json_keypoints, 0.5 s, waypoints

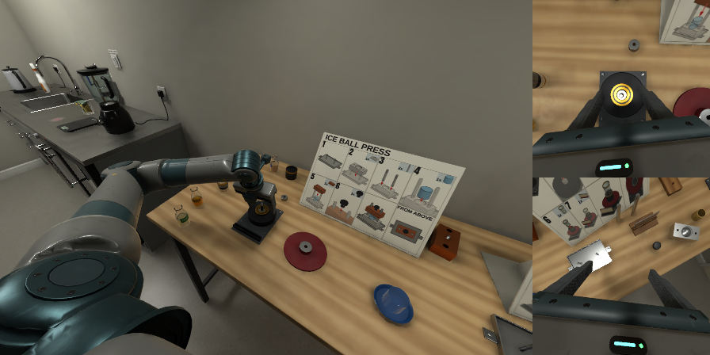R 427 -504 212, 28 -20 -94, -59 -81 0, 128. L 542 336 48, 35 6 -94, 16 -99 0, 80. Base. Head 33 38. Camera 126 47 579, 66 43 -61, 54 -84 0
{"right": {"points": [393.7, -480.2, 324.3, 471.0, -444.7, 211.9, 383.3, -563.9, 211.4]}, "left": {"points": [500.2, 329.1, 160.0, 550.2, 286.7, 47.8, 533.9, 385.5, 47.8]}, "base": [0.0, 0.0, 0.000], "head": [0.576, 0.656]}

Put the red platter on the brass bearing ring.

{"right": {"points": [393.7, -480.3, 324.3, 471.0, -445.0, 211.8, 383.3, -564.2, 211.4]}, "left": {"points": [490.8, 292.4, 227.2, 529.7, 241.9, 114.6, 536.1, 338.9, 115.2]}, "base": [0.0, 0.1, 0.000]}
